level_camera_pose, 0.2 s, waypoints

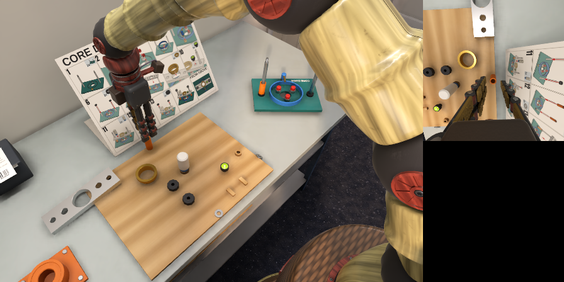R -193 602 524, 1 100 0, -68 0 73, 36. Camera 700, -1 78 62, 100 1 0
R452650381501600500432500573036

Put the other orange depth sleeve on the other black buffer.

hold
